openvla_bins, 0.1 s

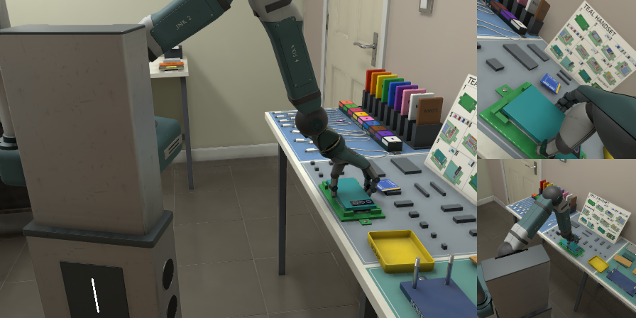R 287 83 1192, 3 91 41, 99 -8 10, 70, tips 15 4 125, 21 89 126, 4 90 125. Base. Camera 573, -3 -92 -38

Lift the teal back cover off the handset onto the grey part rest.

128 126 127 128 128 128 147 128 128 128 128 128 128 128 128 128 128 128 128
